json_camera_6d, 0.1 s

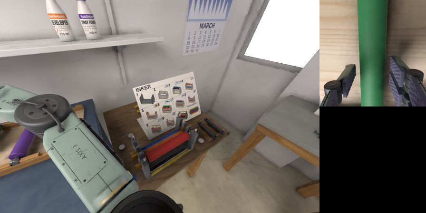R -646 154 361, -6 79 61, 89 -24 40, 49. Base. Head -15 39. Camera 1355, 0 -77 -64
{"arm": {"position": [-0.646, 0.154, 0.361], "rotation": [-0.456, -0.568, 0.685, 0.888, -0.236, 0.396], "gripper": 0.049}, "base": [0.000, 0.000, 0.000], "head": [-0.270, 0.689]}

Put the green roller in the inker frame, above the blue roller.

{"arm": {"position": [-0.646, 0.154, 0.361], "rotation": [-0.456, -0.567, 0.686, 0.888, -0.237, 0.395], "gripper": 0.009}, "base": [0.000, 0.000, 0.000], "head": [-0.270, 0.689]}
